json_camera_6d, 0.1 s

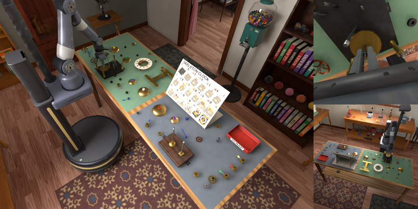R -451 -337 1599, -1 65 76, 45 68 -58, 11. Base. Camera 1099, -1 -64 -77
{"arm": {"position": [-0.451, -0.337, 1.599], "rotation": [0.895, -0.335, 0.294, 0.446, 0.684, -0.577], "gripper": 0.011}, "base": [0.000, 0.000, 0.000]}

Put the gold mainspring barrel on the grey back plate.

{"arm": {"position": [-0.449, -0.329, 1.609], "rotation": [0.894, -0.337, 0.294, 0.447, 0.683, -0.577], "gripper": 0.006}, "base": [0.000, 0.000, 0.000]}
